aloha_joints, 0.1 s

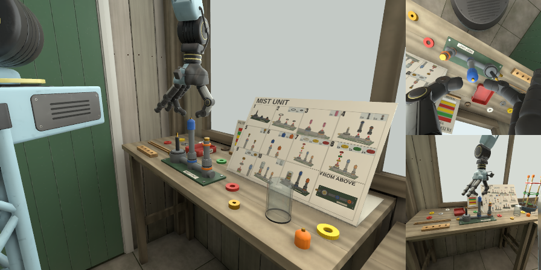R joints 53 25 31 128 -18 33 -87, 502 -202 207, -1 6 -100, 21 98 6, 41, tips 0 -33 158, 30 125 157, 0 31 160, -30 124 157. Torso joints 544. Camera -216 -461 312, 93 28 -23, 28 -96 -1
[0.919, 0.443, 0.533, 2.235, -0.313, 0.575, -1.514, 0.27, 0.000, -0.033, 0.158, 0.030, 0.125, 0.157, 0.000, 0.031, 0.160, -0.030, 0.124, 0.157, 0.544]

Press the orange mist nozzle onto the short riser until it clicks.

[1.023, 0.381, 0.575, 2.240, -0.262, 0.631, -1.627, 0.27, 0.000, -0.034, 0.158, 0.030, 0.124, 0.157, 0.000, 0.031, 0.160, -0.030, 0.125, 0.157, 0.544]
